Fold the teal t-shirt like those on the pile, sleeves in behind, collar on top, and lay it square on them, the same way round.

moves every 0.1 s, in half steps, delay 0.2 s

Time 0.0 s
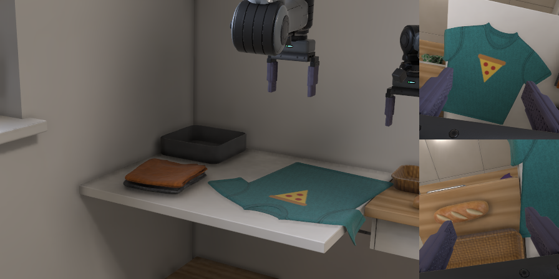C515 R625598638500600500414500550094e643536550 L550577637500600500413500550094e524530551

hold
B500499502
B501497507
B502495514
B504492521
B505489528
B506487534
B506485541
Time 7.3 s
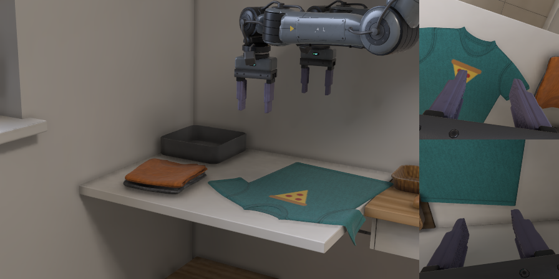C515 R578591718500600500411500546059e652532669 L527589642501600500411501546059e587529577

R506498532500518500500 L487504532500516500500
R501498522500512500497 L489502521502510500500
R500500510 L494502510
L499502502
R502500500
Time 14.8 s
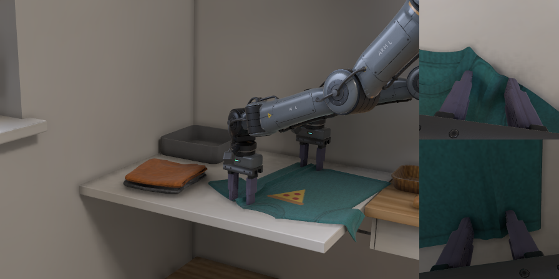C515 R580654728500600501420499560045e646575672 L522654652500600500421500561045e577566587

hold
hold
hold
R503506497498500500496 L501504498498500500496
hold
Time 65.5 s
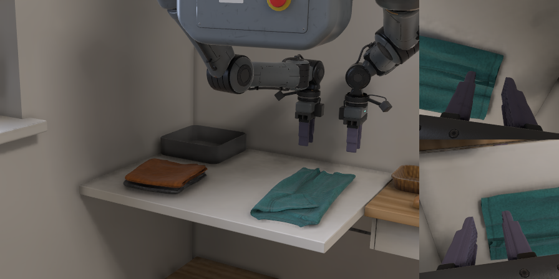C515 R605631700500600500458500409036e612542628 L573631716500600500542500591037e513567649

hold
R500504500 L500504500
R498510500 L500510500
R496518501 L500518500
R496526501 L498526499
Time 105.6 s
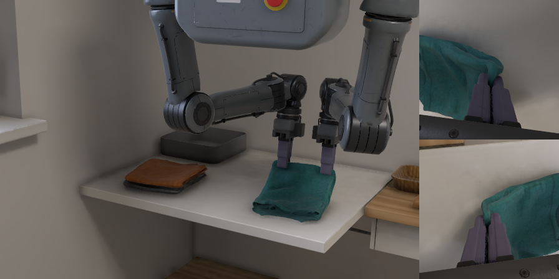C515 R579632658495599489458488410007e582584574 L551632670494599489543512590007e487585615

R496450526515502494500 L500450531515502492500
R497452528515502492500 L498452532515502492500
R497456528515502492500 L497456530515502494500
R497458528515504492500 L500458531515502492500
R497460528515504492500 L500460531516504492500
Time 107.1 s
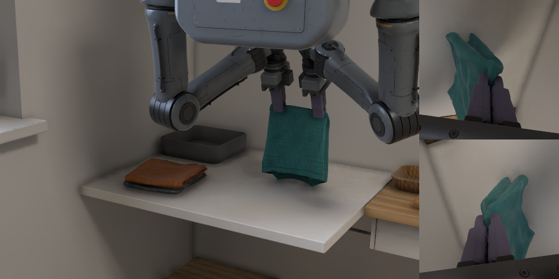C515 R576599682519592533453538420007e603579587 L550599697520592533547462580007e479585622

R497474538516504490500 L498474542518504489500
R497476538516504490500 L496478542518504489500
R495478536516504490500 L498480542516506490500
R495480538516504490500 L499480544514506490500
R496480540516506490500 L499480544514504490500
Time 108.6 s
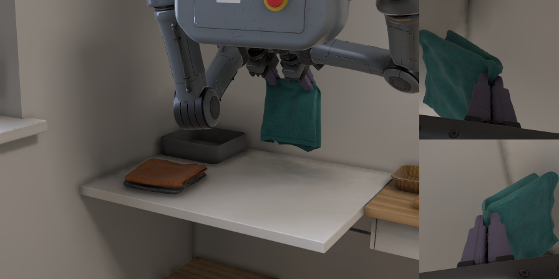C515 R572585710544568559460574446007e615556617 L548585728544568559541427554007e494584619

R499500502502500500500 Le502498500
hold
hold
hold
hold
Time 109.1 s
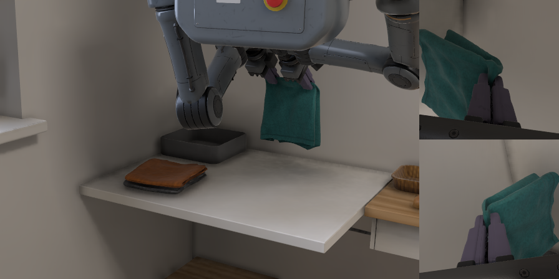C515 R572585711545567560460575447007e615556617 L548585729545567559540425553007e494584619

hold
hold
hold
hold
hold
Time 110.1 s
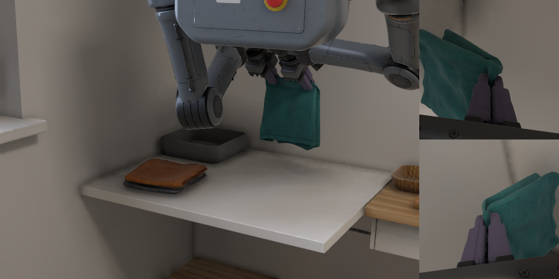C515 R572585711545567560460575447007e615556617 L548585729545567559540426553007e494584619

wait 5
B496503503
B487508510
B475515521
B464521530
B456526537
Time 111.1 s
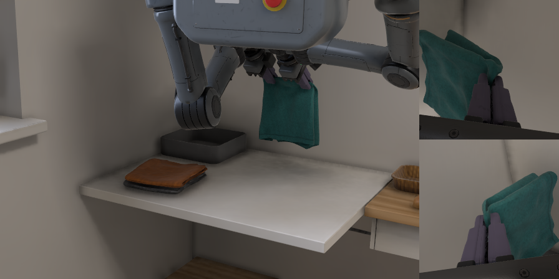C515 R566585710544566561461575446007e608556616 L542584727544567560539425554007e488584614

B450529542
R500500500 B447530544
B447530544
B451528542
L502498501500500500500 B457525537
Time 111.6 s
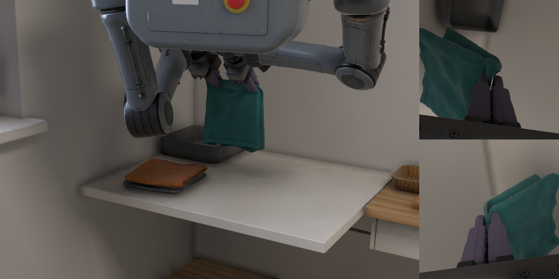C515 R521585695534567567469575441007e575556610 L494585709534567566531425559007e457584588

L503498503 B465520530
B475514521
B487508511
hold
hold
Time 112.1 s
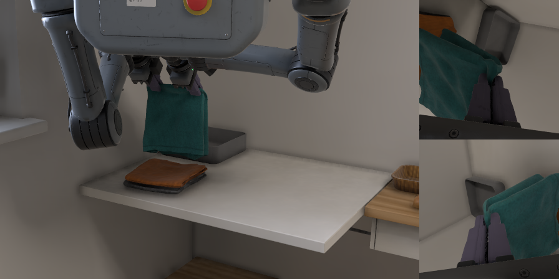C515 R488585680526567570476575438007e556555603 L460585690526567570524426563007e440584570

hold
hold
hold
hold
hold
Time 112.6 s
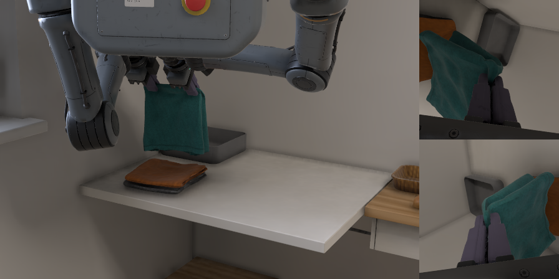C515 R489585680526567570476575438007e556556603 L461585691526567570524426562007e440584570

hold
hold
hold
hold
hold
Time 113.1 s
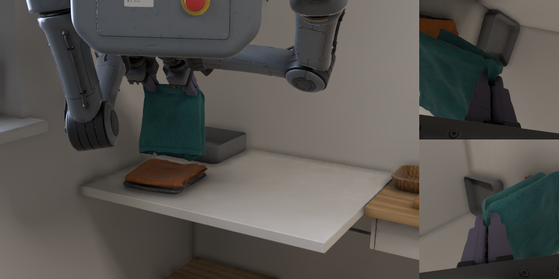C515 R489585680526567570476575438007e556556603 L460585691526567570524426562007e440584570

hold
hold
hold
hold
hold
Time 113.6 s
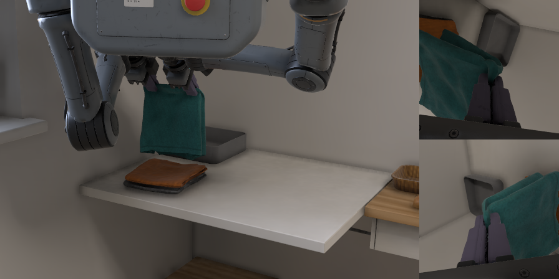C515 R489585680526567570476575438007e556556603 L460585691526567570524426562007e440584570

hold
hold
hold
hold
hold
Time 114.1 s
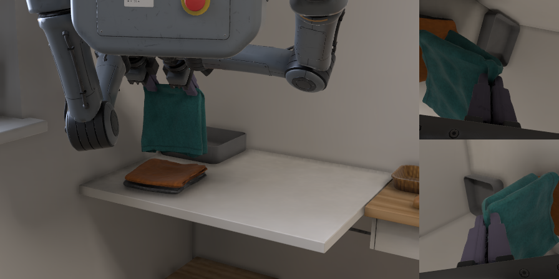C515 R489585680526567570476575438007e556556603 L460585691526567570524426562007e440584570

hold
hold
hold
hold
R501500504 L501500504
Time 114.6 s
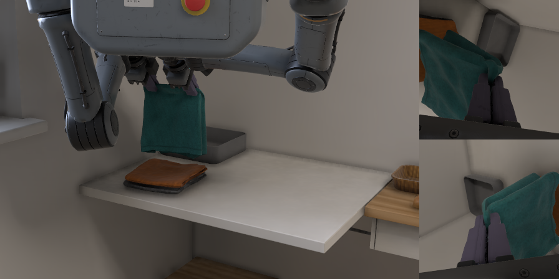C515 R489585680526567570476575438007e556556603 L460585691526567570524426562007e440584570

R502500510 L500500510
R503500520 L502500518
R503500528502500500500 L502500526502500500500
R504500534 L504500534
R506502542502500500500 L506502540
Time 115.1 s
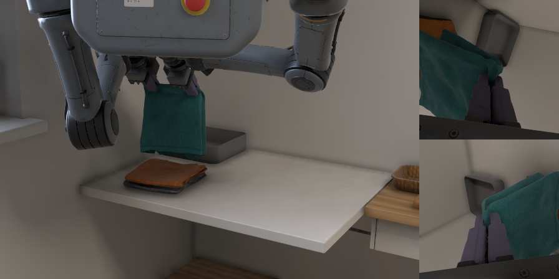C515 R489585683526566570477575438007e555555604 L461585694526567570524426562007e440583573

R508502548 L508502548502498500500
R508504549504498499500 L506504550504498499500
R509506551 L509506551
R511508551 L511508551501500498500e506486540
R509506551502500500500 L509508551e506484540
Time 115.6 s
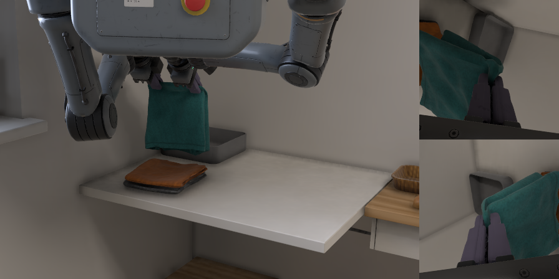C515 R491586696526565572477576439007e552552606 L463586706526565571523424561007e438580584

R510508549 L510508549502500500500e501484537
R509510543 L509510545
R509512537 L510510541
R508510531 L508510533
R506508525 L506510525
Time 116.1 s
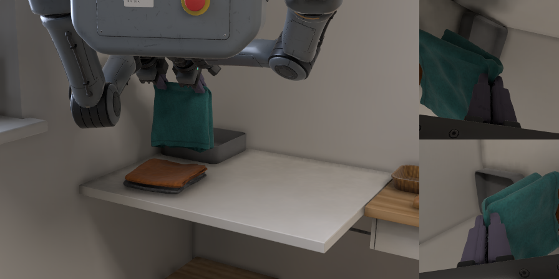C515 R494589709526564572477577440007e546549609 L466589719526565572523424560007e438576595

R504506517 L504508517
R502504510 L502504510
R501502504
L500500502
R500500500
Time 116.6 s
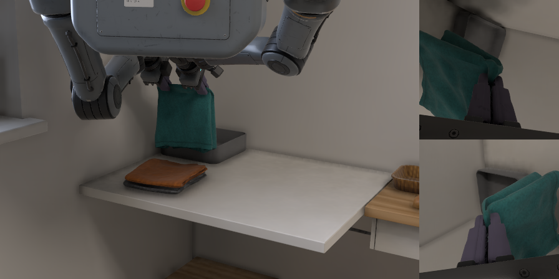C515 R495591714526564572477577440007e544547609 L467590725526565572523424560007e438574598

hold
hold
hold
hold
hold
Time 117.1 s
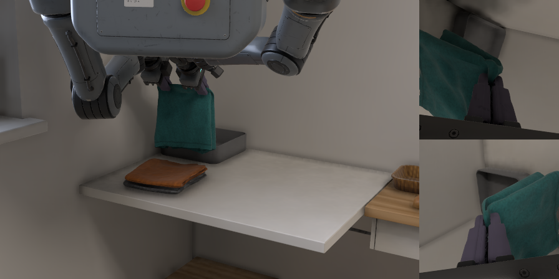C515 R495591714526564572477577440007e544547610 L467590725526564572523424560006e438574598

hold
hold
hold
hold
hold
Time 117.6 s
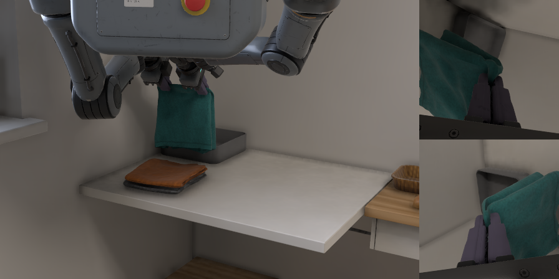C515 R495591714526564572477577440007e544547610 L467591725526564572523424560007e438574598

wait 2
R500504500 L500504500
R498508500 L500508500
R498516500 L498516500
R500522500 L498522500
R500526498 L498528499
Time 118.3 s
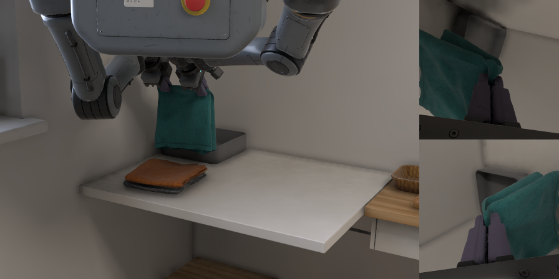C515 R495593714526564572477577440007e543548609 L467592725526564572523424560006e438574598

R497530495 L499530496
R495532489 L496530491
R492530484 L494530485e501510479
R490530478 L492530475e501514471
R491528471 L490528469e498516468
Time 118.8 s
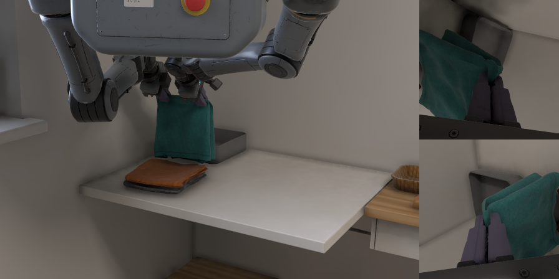C515 R494601712526564572477577440007e541550608 L466600723526565572523424560006e437576595

R490528468 L488526470502500500500
R488526470502500500500 L489526472
R489524472 L489524472
R489524472501500498500 L489524472502500500500
R490524469 L488524470
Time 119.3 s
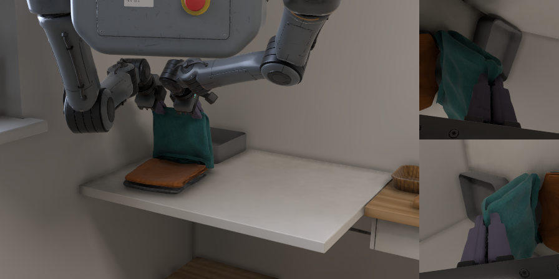C515 R491608704526563573477577441007e542553605 L463608715526564572523423560006e435580586

R490524469502500500500 L488524470501500498500
R490522469 L490522469
R488522470 L490522469502500500500
R488522470502500500500 L488522470
R488524468 L488524470e500508467
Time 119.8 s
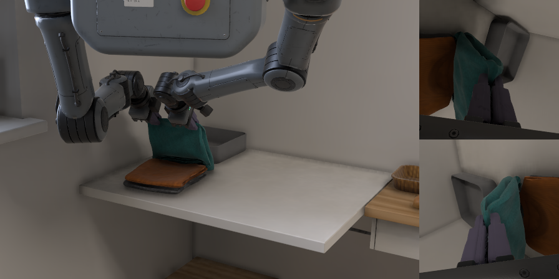C515 R488615696527562573478578442007e543556603 L460614707527563573522422559006e433583577

R488524470 L488524470502498500500
R490524469501500498500 L491524471
R488522470 L489524472502500500500
R489524472 L489524472
R489526472502498500500 L488526470
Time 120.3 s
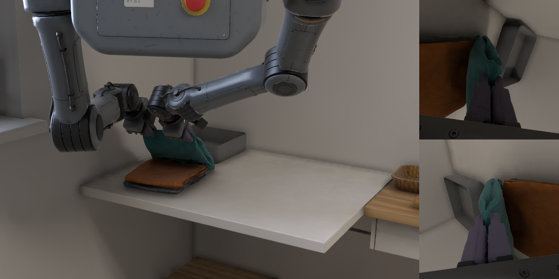C515 R485621687527561574479579443007e542558601 L457621699527561574522421557006e432585568

R491528471 L491526471501500498500
R491526471502500500500 L491526471
R491526471 L489526472502500500500e501502471
R489526472502500500500 L489526472502500500500
R491526471 L491526471502500500500
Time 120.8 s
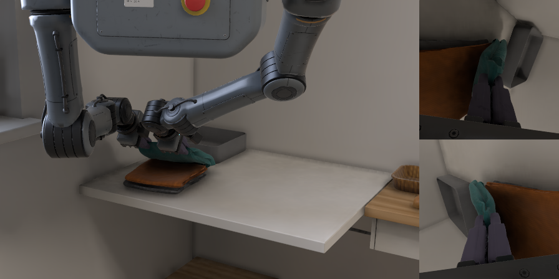C515 R482628679527560575479580444007e540561599 L454628691527560575521420557006e430586560

R489526472501500498500 L489526472502500500500
R489526472 L489526472
R491524471502500500500 L490526469502500500500
R491524471 L491524471
R491522471502500500500 L491522471502500500500
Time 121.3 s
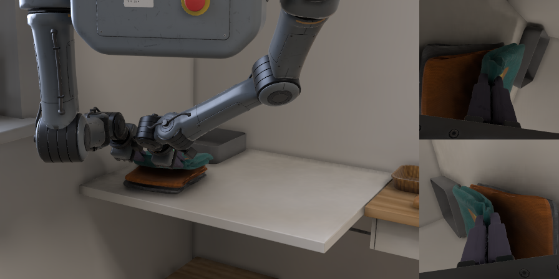C515 R479635672527559576480581445007e536563596 L451635683528559576521419555006e428586553

R489520474 L490518476
R493516479502500500500 L491516480502500500500
R494512483 L494514483
R495510487 L497510486501500498500e505498488
R498508490 L496506493
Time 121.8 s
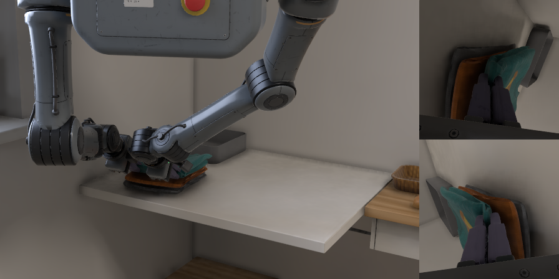C515 R477640665528557577480582446007e533564593 L449640676528558577521418554007e427586547

L499504496
R500502498500500498500
hold
hold
hold
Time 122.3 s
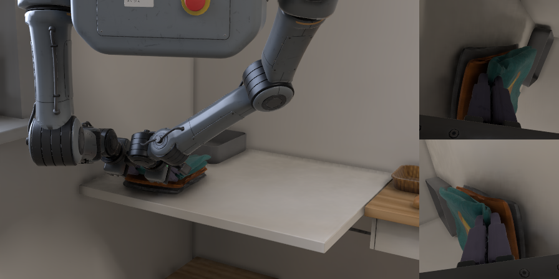C515 R476641664528557577480582447007e532565593 L449641675529557577520418554007e427585546

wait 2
R499502496 L497500497
R499502494 L497502495
R496504491 L496502491
R496504491 L495502489
R495504489 L493504489
R495504489 L493504489
R496504491 L496502491
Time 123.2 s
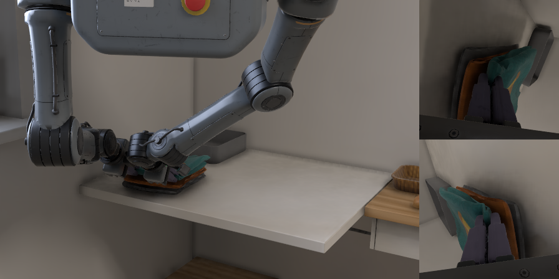C515 R476641663528557577480582447007e532565592 L448641674529557577520418554007e427585545

R496504493 L496502493
R499504494
L499502496
R499504496
hold
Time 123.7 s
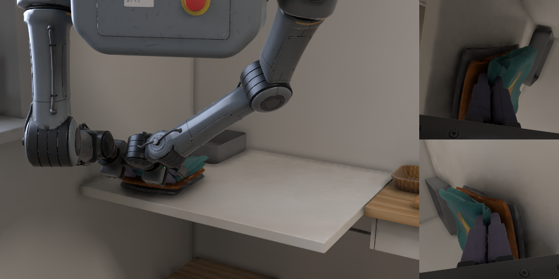C515 R475642662528557577480582447007e531565592 L447641672529557577520418553007e426585544

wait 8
R500500500 L500498500
R503496503 L501494504
R505488511 L505488511498500500500
R506482517498500500500 L509482520
R510476524 L511474526499500502500
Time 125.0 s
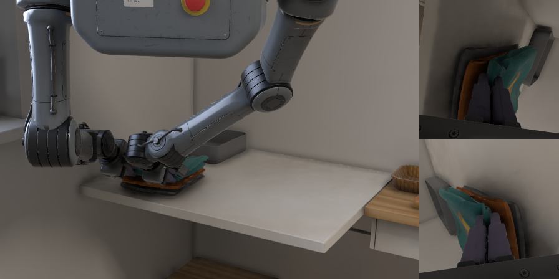C515 R475641662528557577480582447007e532565593 L447640673528558577520418554007e426585544

R512472530498500500500 L512470530
R512470532498500500500 L513470534498500500500
R513468534499500502500 L511468536
R513468536498500500500 L511466536498500500500e514502532
R513466536498500500500 L513466534
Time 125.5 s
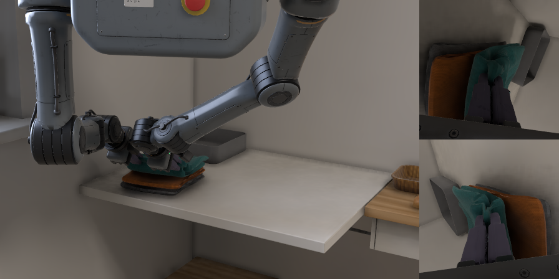C515 R478633670528559576479581445007e537562597 L450632681528559576521419555006e427586551

R513466536498500500500 L513466536498498500500
R513468536 L513468536
R513468536498500500500 L515468535498500500500
R513468536 L513468536
R513468536 L511468536498500500500
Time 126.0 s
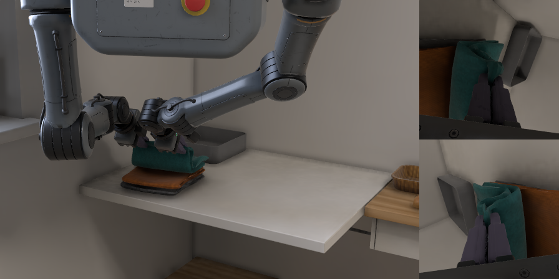C515 R482624680527561575479579443007e542560600 L454623691527561575521421557006e430586561

R513468536498500500500 L513468536
R513468536 L513468536498500500500
R514468538 L514470538e514492540
R514470538498500500500 L514470538498500500500
R514470538 L516468537
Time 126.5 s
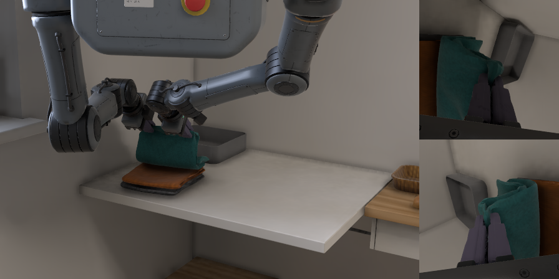C515 R485615690527562574479579442007e544557602 L458615701527562573522422558006e432584571

R513468536498500500500 L513468536498500500500
R513468536 L511468536
R513468536 L513468536498500500500
R512466532498498500500 L513466534
R509464529 L511466528
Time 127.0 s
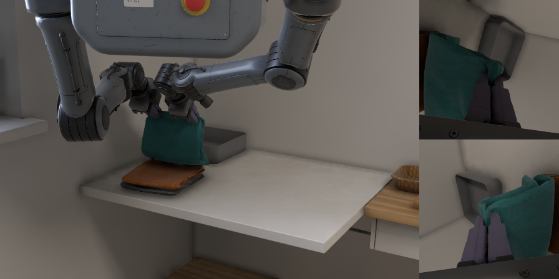C515 R489607700527563573478578441007e544554605 L461606711527564572522423560006e434581583

R511466526500500500500 L510468524
R507472521 L507470521e510488524
R506476517 L507474519e511490520
R505482511 L505482511
R504488507 L501490506
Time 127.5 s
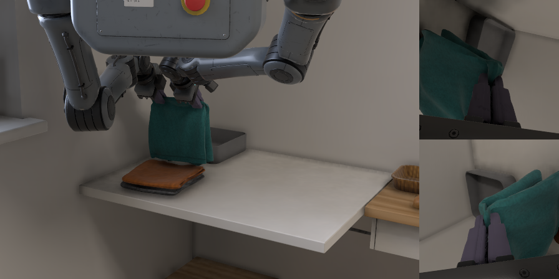C515 R492598707526564572478577440007e544551607 L464597718527564572522423560006e436578590

L500494502
L500498502
hold
hold
hold
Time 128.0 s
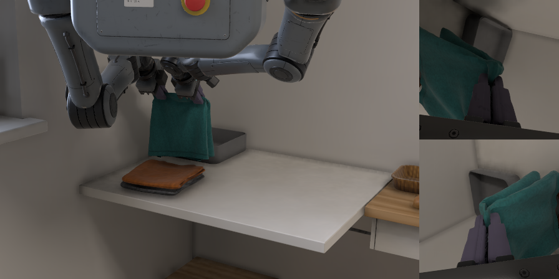C515 R492596708526564572478577440007e544551607 L464596719527564572522423560006e436578592

hold
hold
hold
hold
hold
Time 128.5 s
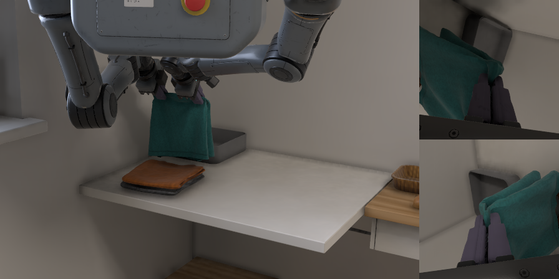C515 R492597708526564572478577440007e544551607 L464596719527564572522423560006e436578592

hold
hold
hold
hold
hold
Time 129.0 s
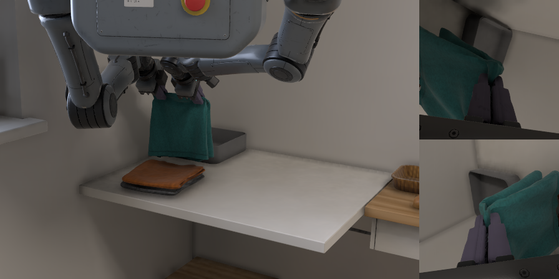C515 R492597708526564572478577440007e544551607 L464596719527564572522423560006e436578592

hold
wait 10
R498502500 L498502499
R498506499 L497506497
R495510495 L494512493
R494516491 L494516491
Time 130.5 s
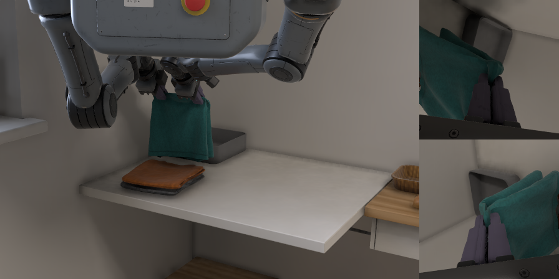C515 R492597708526564572478577440007e544551607 L464596719527564572522423560006e436578591

R491520488 L491520488
R492524484 L490524484
R490526478 L490526478
R491528473 L491526473
R491526473 L491528471
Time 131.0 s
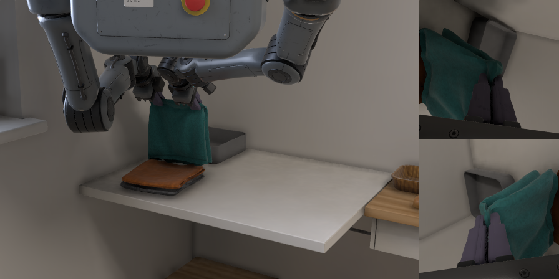C515 R490602705526564573478577440007e543553606 L462602715527564572522423560006e435580587

R491526473 L489526474
R489524472502500500500 L489524472e500510467
R488524470 L489524472502500500500e501510465
R488524470 L490524469
R488524470 L490522469502500500500
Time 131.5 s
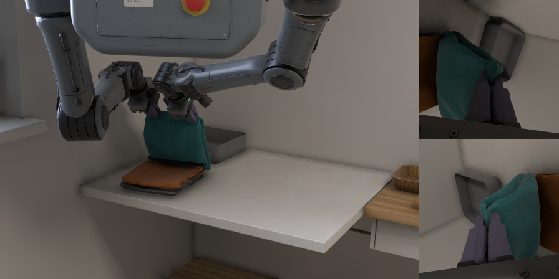C515 R487609697526563573478578441007e543556604 L459609708527564572522423560006e434583578

R488522470502500500500 L488522470
R490524469 L488524470502500500500
R490522469 L490522469
R488522470502500500500 L488524470
R488524470 L488524470502500500500
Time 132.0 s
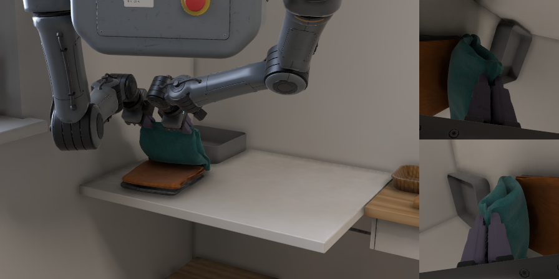C515 R484616688526562574478578442007e543558602 L456615699527562573522422558006e432585569

R490524469 L488524470e500502467
R490524469501500498500 L490524469
R491524471 L493524471501500498500
R489526474 L489524472
R491526473502500500500 L489526472502500500500
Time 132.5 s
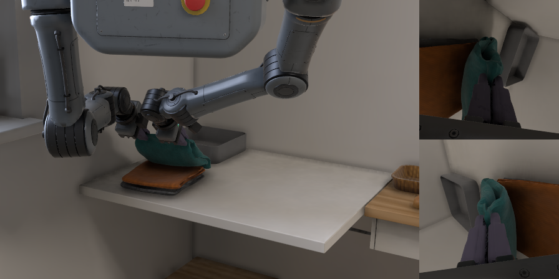C515 R481622680527561575479579443007e541559600 L453622691527562574522421558006e430586560

R491526471 L489526472
R491526471 L491526471502500500500
R489524472502500500500 L489526472
R489526472 L489526472502500500500
R491526471 L491524473e501500473
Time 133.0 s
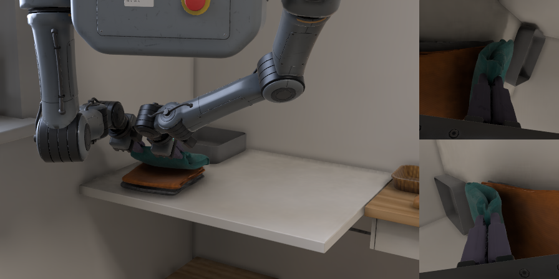C515 R478629672527560575479580444007e538561598 L450629683528560575521420556006e428586552

R491524471502500500500 L491526471e504498474
R491524471 L491524473501500498500
R489524472 L489524472
R491524473502500500500 L489524474502498500500
R492520477 L492522475
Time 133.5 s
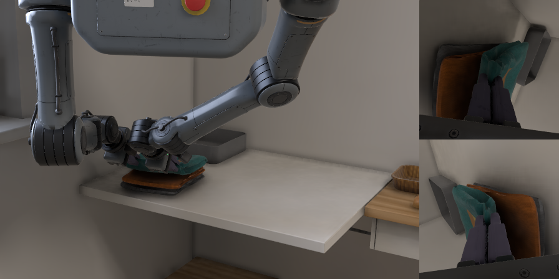C515 R476636665527559576480581445007e535564595 L448636675528559576521419555006e427585545

R493516479 L495516481502500500500
R494514483502500500500 L494514483502500500500
R497510488 L495510489502500500500
R498506492 L498506492
hold
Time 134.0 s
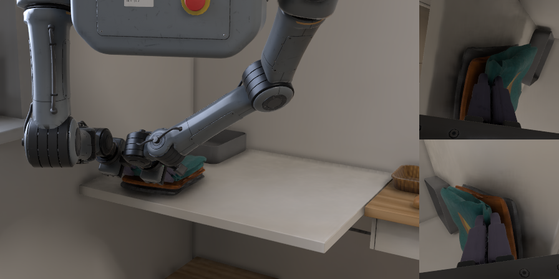C515 R474641659528557577480582447007e531565592 L446641670528558577520418554007e426585541

R500502498 L500502498
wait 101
R500502498500500500523 L500500498500500500523
hold
hold
hold
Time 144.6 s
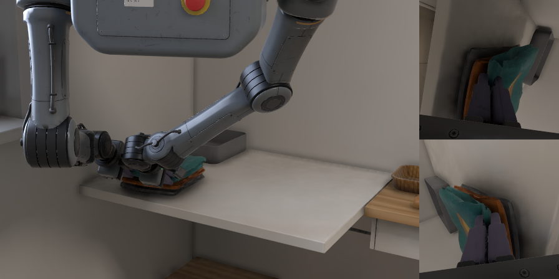C515 R473642658528557578480582447012e531565592 L445641669528557577520418553013e426585541

hold
L500500502
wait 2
R500498498 L500500498
R499498496 L499500494
R498498490 L496498491
